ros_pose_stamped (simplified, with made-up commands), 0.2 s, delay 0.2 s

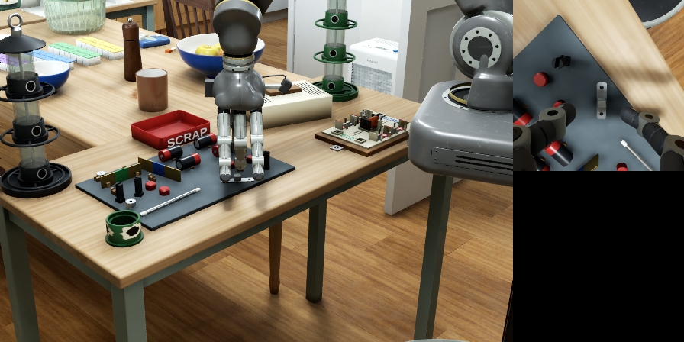R 507 56 828, 0 -2 -100, -43 90 -2, 55, tips 0 -40 175, 30 125 157, 0 38 178, -30 122 159. Base. Camera -20 1280 1403, 34 -84 -42, -93 -37 1
pose: {position: {x: 0.5072, y: 0.0555, z: 0.8282}, orientation: {x: 0.219, y: -0.976, z: 0.009, w: 0.000}}
gripper: {position: 0.0549}
thumb: {thumb_x: 0.0000, thumb_y: -0.0402, thumb_z: 0.1754}
index: {index_x: 0.0303, index_y: 0.1250, index_z: 0.1567}
middle: {middle_x: 0.0000, middle_y: 0.0380, middle_z: 0.1780}
ring: {ring_x: -0.0303, ring_y: 0.1224, ring_z: 0.1591}
base: {forward: 0.0000, left: 0.0000, turn_left: 0.000}

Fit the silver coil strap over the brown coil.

pose: {position: {x: 0.5106, y: 0.0617, z: 0.8163}, orientation: {x: 0.253, y: -0.967, z: 0.009, w: 0.000}}
gripper: {position: 0.0550}
thumb: {thumb_x: 0.0000, thumb_y: -0.0400, thumb_z: 0.1755}
index: {index_x: 0.0303, index_y: 0.1249, index_z: 0.1568}
middle: {middle_x: 0.0000, middle_y: 0.0380, middle_z: 0.1779}
ring: {ring_x: -0.0303, ring_y: 0.1252, ring_z: 0.1564}
